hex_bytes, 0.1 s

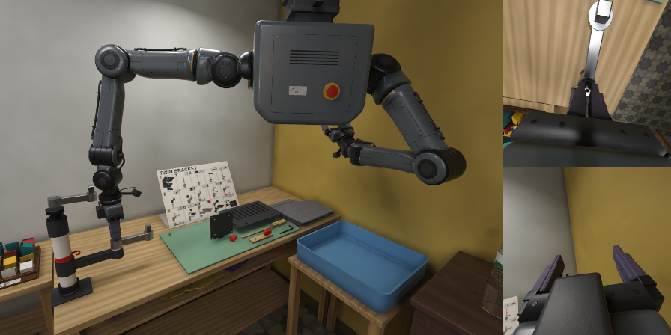R 392 107 1221, -10 -39 92, 99 -6 9, 94. L -465 471 802, 0 100 0, 62 0 -78, 11. Base. Camera 1394, 1 26 97, 100 -2 0

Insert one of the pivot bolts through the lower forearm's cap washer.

8008008008008008000008017FF8007F07F0882C56800800800
